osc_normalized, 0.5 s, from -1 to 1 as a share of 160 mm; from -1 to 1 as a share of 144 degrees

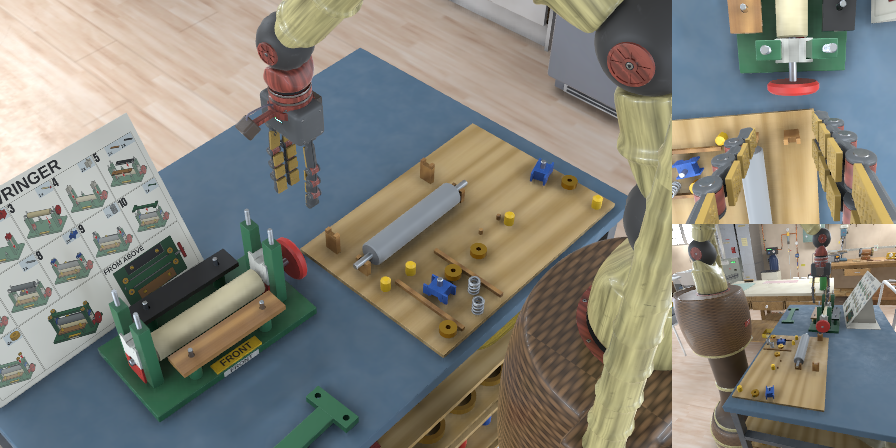R 607 85 1079, 0 0 -100, 100 -4 0, 50. Base. Camera -245 782 2110, 52 -47 -71, -70 -71 -4

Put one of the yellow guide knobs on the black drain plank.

[-0.395, -0.713, -0.204, 0.003, 0.000, 0.005, 0.24, 0.000, 0.000, 0.000]
